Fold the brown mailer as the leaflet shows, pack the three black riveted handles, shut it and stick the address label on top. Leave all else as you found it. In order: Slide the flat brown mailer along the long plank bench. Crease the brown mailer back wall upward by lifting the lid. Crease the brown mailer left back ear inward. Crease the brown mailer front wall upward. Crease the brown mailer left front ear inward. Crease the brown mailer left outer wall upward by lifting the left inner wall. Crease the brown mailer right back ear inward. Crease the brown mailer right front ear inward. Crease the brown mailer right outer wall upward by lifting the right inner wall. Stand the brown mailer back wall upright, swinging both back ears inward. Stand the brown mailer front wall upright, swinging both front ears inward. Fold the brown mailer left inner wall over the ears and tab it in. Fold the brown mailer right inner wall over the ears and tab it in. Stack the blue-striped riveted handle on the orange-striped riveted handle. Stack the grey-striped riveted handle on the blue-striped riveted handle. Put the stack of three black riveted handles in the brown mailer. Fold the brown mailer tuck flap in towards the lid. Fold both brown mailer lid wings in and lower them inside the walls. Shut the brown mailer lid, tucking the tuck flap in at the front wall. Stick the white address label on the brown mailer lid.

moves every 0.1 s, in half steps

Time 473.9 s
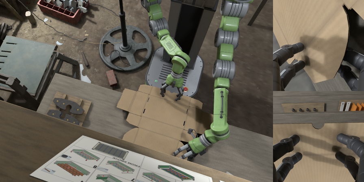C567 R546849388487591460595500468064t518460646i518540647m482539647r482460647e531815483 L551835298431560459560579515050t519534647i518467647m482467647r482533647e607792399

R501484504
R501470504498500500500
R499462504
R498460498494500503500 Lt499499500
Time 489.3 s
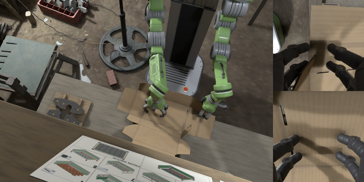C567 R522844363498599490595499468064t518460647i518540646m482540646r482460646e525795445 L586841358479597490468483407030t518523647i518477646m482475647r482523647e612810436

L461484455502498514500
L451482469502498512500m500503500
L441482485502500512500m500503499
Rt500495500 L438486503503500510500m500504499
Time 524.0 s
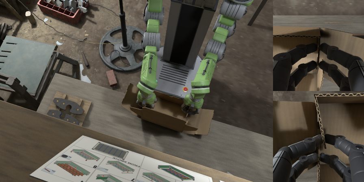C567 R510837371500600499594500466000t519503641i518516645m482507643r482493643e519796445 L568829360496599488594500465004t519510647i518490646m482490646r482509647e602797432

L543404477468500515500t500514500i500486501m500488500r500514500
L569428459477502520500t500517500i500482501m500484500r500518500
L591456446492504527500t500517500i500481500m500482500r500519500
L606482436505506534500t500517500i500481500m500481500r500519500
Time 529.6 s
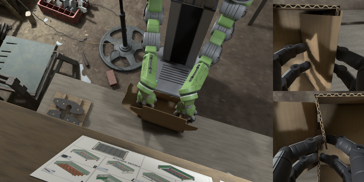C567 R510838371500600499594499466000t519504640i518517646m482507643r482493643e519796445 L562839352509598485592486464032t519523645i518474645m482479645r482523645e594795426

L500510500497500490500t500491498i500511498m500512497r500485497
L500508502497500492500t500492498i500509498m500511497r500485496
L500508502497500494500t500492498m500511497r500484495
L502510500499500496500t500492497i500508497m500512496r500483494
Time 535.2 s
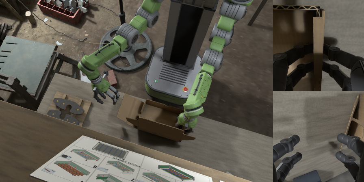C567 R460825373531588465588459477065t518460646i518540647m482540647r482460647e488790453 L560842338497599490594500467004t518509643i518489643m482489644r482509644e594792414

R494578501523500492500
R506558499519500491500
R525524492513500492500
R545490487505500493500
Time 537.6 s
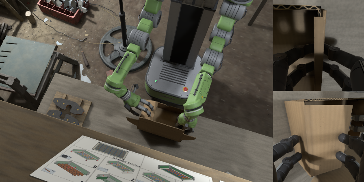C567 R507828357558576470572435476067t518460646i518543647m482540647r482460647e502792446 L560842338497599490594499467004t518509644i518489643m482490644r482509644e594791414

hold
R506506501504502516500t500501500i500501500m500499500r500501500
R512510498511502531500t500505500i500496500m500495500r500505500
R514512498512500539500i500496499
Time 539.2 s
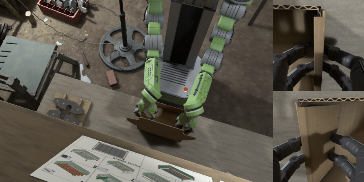C567 R508838356488599493594509468038t518475645i518528646m482524645r482475645e521789437 L560842338497599490594500467004t518509644i518489643m482490644r482509644e594791414

R498512502506500511500t500508499i500491498m500490498r500512498
R498512502506500511500t500508499i500491498m500489498r500512498
R499510504503500510500t500508499i500491498m500488498r500514497 Lt500491496i500511496m500521489
R501508504501500508500t500508498i500491498m500488497r500514496
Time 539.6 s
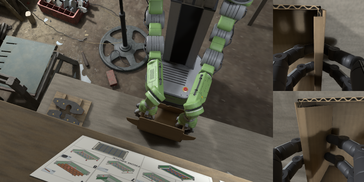C567 R507840357479598496593518469023t518481645i518520644m482517644r482481645e523790436 L560842338497599490594499467004t518509644i518489643m482490644r482509644e594791414

R500508502501500506500t500509497i500491498m500487496r500516495
R500508502503500504500t500510497i500491498m500486495r500517494
R497508505i500490498m500485495r500519494
R495508505t500511496i500489497m500483494r500520493
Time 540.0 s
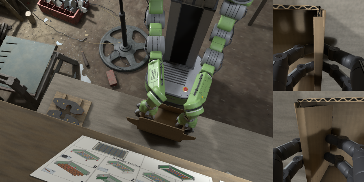C567 R506840357477597496593521469021t518482645i518520644m482517644r482482645e523790436 L560842338497599490594500467004t518509644i518489643m482490644r482509644e594791414

R493508505t500512496i500487496m500482493r500521492
R495508505i500486495m500480492r500521491
R495508505t500512495i500484495m500479491r500522491
R495508505t500512495i500483494m500477490r500522490
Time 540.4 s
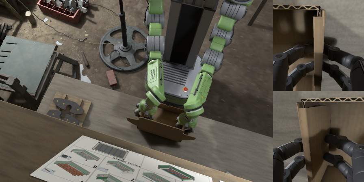C567 R505840357477597497593521469015t518486644i518517644m482515644r482485644e523790436 L560842338497599490594500467004t518509644i518489643m482490644r482509644e594791414

Rt500512495i500484494m500478490r500522490
Ri500486494m500479490r500521490
Rt500508496i500491496m500484492r500519491
Rt500509496i500490496m500482492r500520491
Ri500489496m500481491r500521490
Rt500511495i500488495m500480490r500522489
Rt500511494i500487494m500479489r500523488
Rt500512493i500486493m500479488r500524487
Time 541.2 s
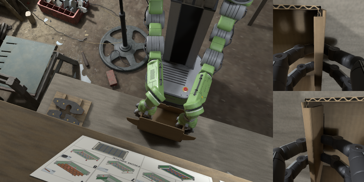C567 R505840357477597497593521469005t518490643i518510642m482509642r482489643e523790436 L560842338497599490594499467004t518509644i518489643m482490644r482509644e594791414

R502504502499500494500t500509496i500491496m500483491r500519491
R502504502496500488500t500504498i500497499m500489495r500514494
R500506502496500486500t500501500i500501501m500493497r500509497
R500506502496500486500t500499500i500505502m500496498r500506498
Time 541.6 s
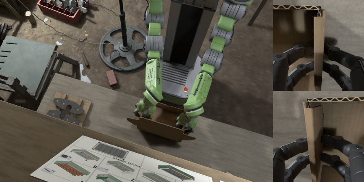C567 R505840357482598495594516468006t518489643i518511642m482510643r482489643e521791437 L560842338497599490594499467004t518509644i518489643m482490644r482509644e594791414

R501508504496500488500t500498501i500506502m500498499r500504499
R501508504496500488500t500498501i500506502m500499500r500503500
Rt500497501i500502500m500500501r500502500
R500502502i500501500m500501501r500501500
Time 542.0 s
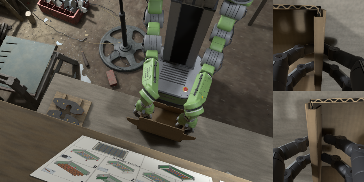C567 R505841358488599493594509468014t518487644i518517644m482511643r482488644e520792438 L560842338497599490594500467004t518509644i518489643m482490644r482509644e594791414

Rt500502500i500497499m500497500r500505499
Rm500497500
Ri500498500r500504500
Rt500501501 Lt500492497i500510496m500518491r500485494
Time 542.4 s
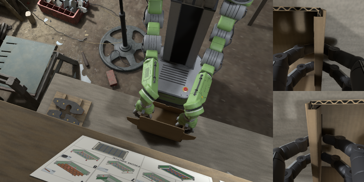C567 R505841358488599493594509468011t518488644i518515644m482511644r482488644e520792438 L560842338497599490594500467004t518509644i518489643m482490644r482509644e594791414

R500500502499500492500t500495502i500505502m500504501r500497501 L501500504t500497499i500504499m500508497r500494498
R498500502496500484500t500480503i500518503m500520503r500482503 L501498504t500501500i500499500m500499500r500501500
R498498502496500484500t500469502i500529503m500532503r500469502 L501496504i500499500
R498492502t500472500i500526501m500531501r500470501 L501494504t500502500i500498500m500499500r500501500
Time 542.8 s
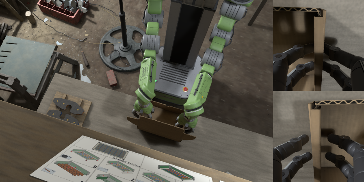C567 R505842358496599491595501468042t518471647i518529647m482526647r482474647e517792439 L560842338497599490594500467008t518511644i518487644m482488644r482511644e594791414

R500474502498500498500 L501478504498500500500t500502500i500498500m500498500r500502500
R501456504496500501500 L501456504496500501500t500505500i500496500m500496500r500505500
R501428506488500504500t500498500 L503428504488500504500t500511501i500489502m500488501r500513501
R501408510479502507500m500501500r500498500 L503410510481500507500t500511501i500489502
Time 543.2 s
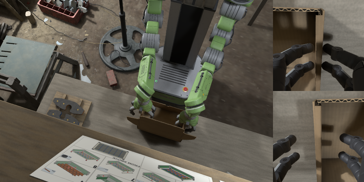C567 R505833357496599487595499468075t518454646i518545647m482546646r482455647e517789441 L560834338496599486594499467017t518516645i518483644m482483645r482516645e595789416

R497418535478522501500i500501500 L516420536479500509500t500509502i500492502m500491502r500509502
R488448565480546489500 L531448568483498509500i500496501
R481476586483562480500 L540478591487498508500r500502501
R480490592487568478500 L545492600491500507500t500501500
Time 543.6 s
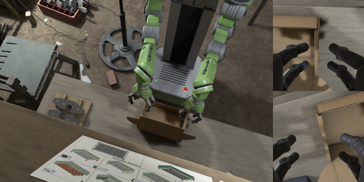C567 R503821368495596472582489444076t518454646i518546647m482546646r482454647e518792455 L566821349490596473595501468034t518525647i518475646m482475646r482525647e602793431

R480496592488570475500 L546500604493500507500r500501500
R480496592488570475500 L548502602493500507500
R480498592488570475500e501516548 L548504602495498507500e536580576
R482498592488572474500 L548504602495498509500
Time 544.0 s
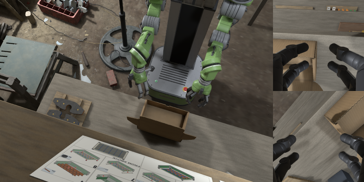C567 R499819387496594466543471414076t518454646i518546647m482546646r482454647e519797474 L575821370484593467595505468035t518526646i518475646m482475646r482526647e611805450

R482500592486572474500 L548504602493500507500
R482500592486568476500 L546504602495500507500
R488498565491548483500 L533500574497500505500
R494500529 L515502532
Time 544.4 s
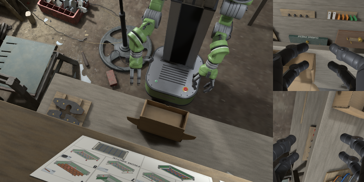C567 R495818404494591458497458409076t518454646i518546647m482546646r482454647e522804489 L584820389479590461594508468035t518526646i518475646m482475646r482526647e620811470

hold
hold
hold
hold
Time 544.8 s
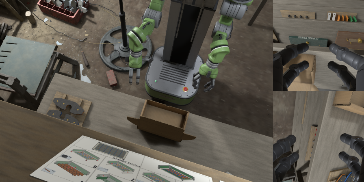C567 R495819404493591459495459409076t518454646i518546647m482546646r482454647e522804490 L584821389479590462594508468035t518526646i518475646m482475646r482526647e620811470

R503496506 L501496506
R501484504e500490498 L501484504e500486500
R500468502e499474496 L500468502e500470500
R500454500e499460496 L500456500e500456498
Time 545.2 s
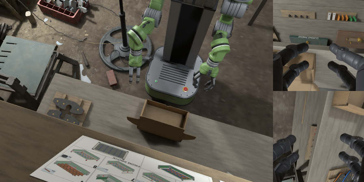C567 R495815404493591459495459409076t518454646i518546647m482546646r482454647e521801489 L584818390479590462594508468035t518526646i518475646m482475646r482526647e620808470

R500450502e500454498 L500450502e500452498
R500452502e500452500 L502450502e500452500
R500460502e501458504 L502460502e500458502
R500476502e503472504 L500478502e501474504
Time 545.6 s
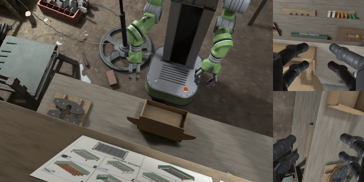C567 R495805404493591459495459409076t518454646i518546647m482546646r482454647e521792489 L584808390479590462594508468035t518526646i518475646m482475646r482526647e620798470

hold
L500498502
hold
R502498502
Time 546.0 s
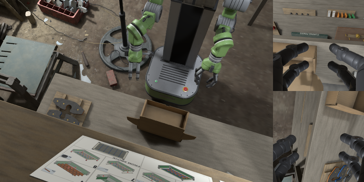C567 R495805404493591459495459409076t518454646i518546647m482546646r482454647e521790489 L584807390479590462594508468035t518526646i518475646m482475646r482526647e620797470

hold
B504500500
B515499500
B529498499
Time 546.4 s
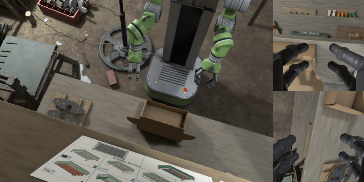C567 R494804402493591458495458409076t518454646i518546647m482546646r482454647e521790487 L583807388479590462594508468035t518526646i518475646m482475646r482526647e619797468

B542497499
B549496499
B550496499
B545497499
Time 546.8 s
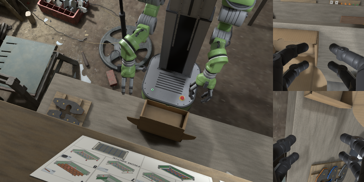C567 R485805381493591460494459409076t518454646i518546647m482546646r482454647e513790470 L574808367479590463594508468035t518526646i518475646m482475646r482526647e611797450

B535498499
B521499500
B510498500
B511493500
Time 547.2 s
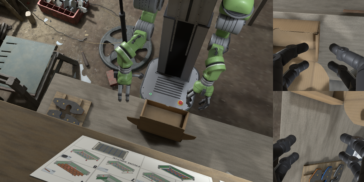C567 R482804375493591459494459409076t518454646i518546647m482546646r482454647e509790461 L571807360479590462594508468035t518526646i518475646m482475646r482526647e607797441

B524485500
B537478500
B545474499
B545475499
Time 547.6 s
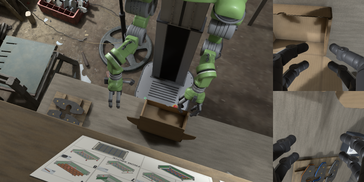C567 R468805363493591459494459409076t518454646i518546647m482546646r482454647e497790450 L557807348479590462594508467035t518526646i518475646m482475646r482526647e595797431

B537479500
B523487500
hold
hold
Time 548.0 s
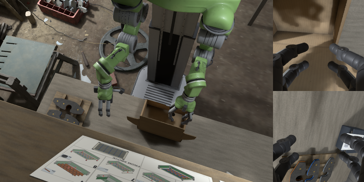C567 R460805357494591459494459409076t518454646i518546647m482546646r482454647e488790443 L549807342480590462594508467035t518526646i518475646m482475646r482526647e586797423

hold
hold
hold
hold
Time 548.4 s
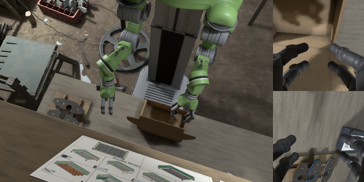C567 R462804358493591459494459409076t518454646i518546647m482546646r482454647e488790443 L550807343479590462594508467035t518526646i518475646m482475646r482526647e587797423

hold
hold
hold
hold
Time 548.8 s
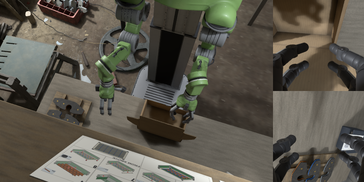C567 R461804358493591459494459409076t518454646i518546647m482546646r482454647e488790443 L550807343479590462594508467035t518526646i518475646m482475646r482526647e586797423

R454508501506506497500e482504475
R403516499514510496500e461504447 Le500500498
R378518497515512496500e449490443
R378516497515512496500e445480446
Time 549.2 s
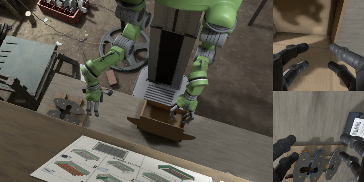C567 R442808357494595468487467406076t518454646i518546647m482546646r482454647e482790435 L550807342479590462594508467035t518526646i518475646m482475646r482526647e586797423

R382518498515514496500e439480447
R389518499514514496500
R395522500514512498500
R399528500514510498500
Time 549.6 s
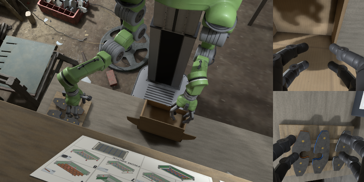C567 R419813357496598479478479405076t518454646i518546647m482546646r482454647e468785424 L550807342479590462594508467035t518526646i518475646m482475646r482526647e587797423

R404532497512510498500
R409536498510510498500
R413538498510510498500
R419534499510510500500
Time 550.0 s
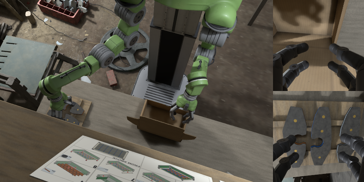C567 R400820357498599488470488405076t518454646i518546647m482546646r482454647e456782417 L550807342479590462594508467035t518526646i518475646m482475646r482526647e587797423

R449520500506506501500
hold
hold
hold
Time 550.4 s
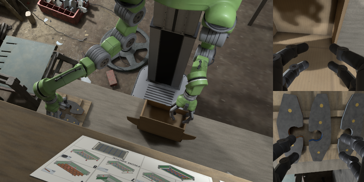C567 R396822357497599490469489406076t518454646i518546647m482546646r482454647e451781414 L550807342479590462594508467035t518526646i518475646m482475646r482526647e587797423

hold
hold
R502500498
R502498498
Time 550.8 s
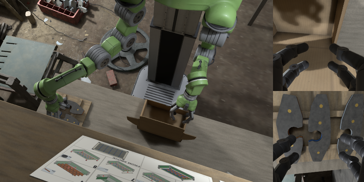C567 R396822356497599490469489406076t518454646i518546647m482546646r482454647e451781414 L550807342479590462594508467035t518526646i518475646m482475646r482526647e587797423

hold
hold
hold
R501530484500506500500
R499562470500512500500
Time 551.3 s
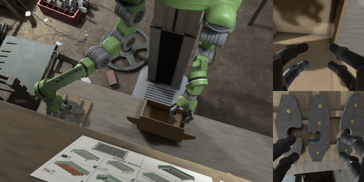C567 R396824355497599489467489406076t518454646i518546647m482546646r482454647e451782414 L550807343479590462594508467035t518526646i518475646m482475646r482526647e587797423

R500570474500510500500
R500554488
R502530498
hold
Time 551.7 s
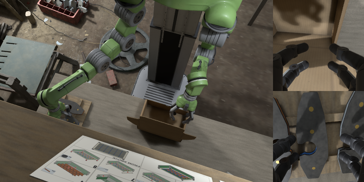C567 R395836351497599490463490408076t518454646i518546647m482546646r482454647e451786412 L550807342479590462594508467035t518526646i518475646m482475646r482526647e587797423

R503498504
hold
hold
hold
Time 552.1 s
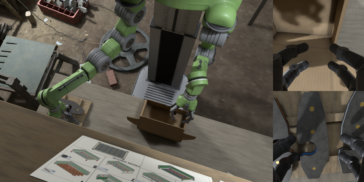C567 R395836352496599490463489408076t518454646i518546647m482546646r482454647e451786412 L550807342479590462594508467035t518526646i518475646m482475646r482526647e587797423

R502506502
R502510502
R503508504
R503500506
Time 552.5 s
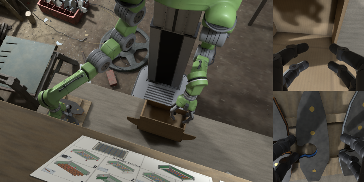C567 R395838352497599490463489408076t518454646i518546647m482546646r482454647e451787412 L550807342479590462594508467035t518526646i518475646m482475646r482526647e587797423

R506498515e506512509
R509498521e508516515
R508498523e508512515
R505498517e505506507
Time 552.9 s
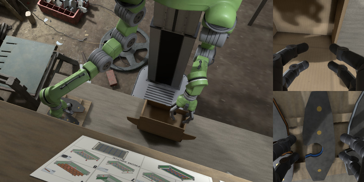C567 R396837355496599489463489408076t518454646i518546647m482546646r482455647e453789415 L550807342479590462594508467035t518526646i518475646m482475646r482526647e586797423

R495502507504494499500
R485504496508488499500
R485510494510488496500
R493518497510494496500
